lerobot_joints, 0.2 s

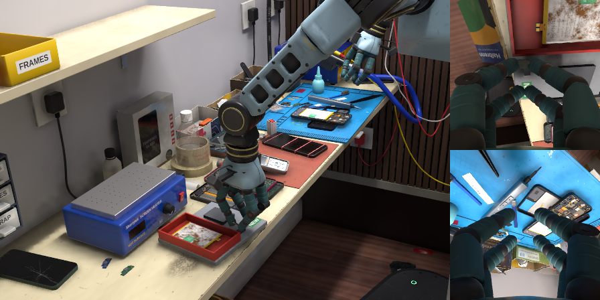R joints 18 54 -41 129 51 -74 -85, 401 -142 104, 27 32 -91, -76 65 0, 20, tips 19 -18 131, 19 18 131, -19 18 131, -19 -18 131. L joints 62 122 -110 110 -88 41 -11, 165 568 49, 5 0 -100, 100 8 5, 8, tips 18 10 131, 19 -14 131, -19 -8 130, -19 7 130. Torso joints 689. Base. Camera -528 1255 645, 66 -62 -42, -70 -71 -5
{"right_j1.pos": 18.5, "right_j2.pos": 54.1, "right_j3.pos": -40.8, "right_j4.pos": 128.8, "right_j5.pos": 50.8, "right_j6.pos": -73.6, "right_j7.pos": -85.0, "right_grip.pos": 18, "right_thumb_x.pos": 18.5, "right_thumb_y.pos": -18.2, "right_thumb_z.pos": 131.5, "right_index_x.pos": 18.6, "right_index_y.pos": 18.3, "right_index_z.pos": 131.4, "right_middle_x.pos": -18.6, "right_middle_y.pos": 18.0, "right_middle_z.pos": 131.3, "right_ring_x.pos": -18.6, "right_ring_y.pos": -18.0, "right_ring_z.pos": 131.3, "left_j1.pos": 61.9, "left_j2.pos": 122.2, "left_j3.pos": -109.5, "left_j4.pos": 109.7, "left_j5.pos": -88.4, "left_j6.pos": 41.4, "left_j7.pos": -11.4, "left_grip.pos": 7, "left_thumb_x.pos": 18.5, "left_thumb_y.pos": 10.4, "left_thumb_z.pos": 131.2, "left_index_x.pos": 18.6, "left_index_y.pos": -14.1, "left_index_z.pos": 131.1, "left_middle_x.pos": -18.6, "left_middle_y.pos": -7.8, "left_middle_z.pos": 130.0, "left_ring_x.pos": -18.6, "left_ring_y.pos": 6.9, "left_ring_z.pos": 129.7, "t1.pos": 689.3, "forward.pos": 0.0, "left.pos": 0.0, "turn_left.pos": 0.0}

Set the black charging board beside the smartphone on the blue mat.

{"right_j1.pos": 18.6, "right_j2.pos": 54.1, "right_j3.pos": -40.8, "right_j4.pos": 128.8, "right_j5.pos": 50.8, "right_j6.pos": -73.7, "right_j7.pos": -85.0, "right_grip.pos": 18, "right_thumb_x.pos": 18.7, "right_thumb_y.pos": -18.4, "right_thumb_z.pos": 131.7, "right_index_x.pos": 18.6, "right_index_y.pos": 18.7, "right_index_z.pos": 131.7, "right_middle_x.pos": -18.6, "right_middle_y.pos": 18.0, "right_middle_z.pos": 131.4, "right_ring_x.pos": -18.6, "right_ring_y.pos": -18.0, "right_ring_z.pos": 131.4, "left_j1.pos": 62.4, "left_j2.pos": 121.9, "left_j3.pos": -104.3, "left_j4.pos": 110.3, "left_j5.pos": -87.7, "left_j6.pos": 46.9, "left_j7.pos": -10.8, "left_grip.pos": 0, "left_thumb_x.pos": 18.5, "left_thumb_y.pos": 6.3, "left_thumb_z.pos": 130.1, "left_index_x.pos": 18.6, "left_index_y.pos": -8.3, "left_index_z.pos": 129.2, "left_middle_x.pos": -18.6, "left_middle_y.pos": -6.7, "left_middle_z.pos": 129.7, "left_ring_x.pos": -18.6, "left_ring_y.pos": 6.4, "left_ring_z.pos": 129.2, "t1.pos": 688.8, "forward.pos": -0.1, "left.pos": -0.1, "turn_left.pos": 0.0}
